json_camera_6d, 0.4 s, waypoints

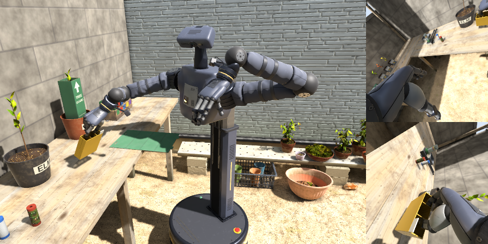R -440 59 1234, -46 75 48, -40 30 -86, 23, tips 15 20 124, 15 70 125, 7 45 64, -10 43 57, -22 41 52. L 89 -19 911, 4 92 39, 84 -24 48, 96, tips 15 12 123, 21 -106 124, 4 -106 125, -13 -107 122, -28 -104 102. Base. Camera 688, -4 -92 -39
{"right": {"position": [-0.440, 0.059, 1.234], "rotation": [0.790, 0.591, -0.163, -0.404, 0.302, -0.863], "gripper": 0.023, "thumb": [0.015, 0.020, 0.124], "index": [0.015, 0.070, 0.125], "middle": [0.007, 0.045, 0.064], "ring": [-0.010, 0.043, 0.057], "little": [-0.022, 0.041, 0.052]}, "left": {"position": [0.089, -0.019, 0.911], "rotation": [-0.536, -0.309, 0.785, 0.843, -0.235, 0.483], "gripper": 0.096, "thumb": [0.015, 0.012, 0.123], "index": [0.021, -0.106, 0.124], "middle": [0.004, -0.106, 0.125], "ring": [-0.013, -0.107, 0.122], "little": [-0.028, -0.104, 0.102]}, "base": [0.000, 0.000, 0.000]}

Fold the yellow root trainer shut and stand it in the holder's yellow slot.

{"right": {"position": [-0.435, -0.016, 1.329], "rotation": [0.719, 0.602, -0.347, -0.579, 0.243, -0.778], "gripper": 0.008, "thumb": [0.015, 0.028, 0.123], "index": [0.016, 0.062, 0.124], "middle": [0.007, 0.045, 0.064], "ring": [-0.010, 0.043, 0.057], "little": [-0.022, 0.041, 0.051]}, "left": {"position": [0.089, -0.019, 0.911], "rotation": [-0.536, -0.308, 0.786, 0.843, -0.235, 0.483], "gripper": 0.096, "thumb": [0.015, 0.012, 0.123], "index": [0.021, -0.106, 0.124], "middle": [0.004, -0.106, 0.125], "ring": [-0.013, -0.107, 0.122], "little": [-0.028, -0.104, 0.102]}, "base": [0.000, 0.000, 0.000]}
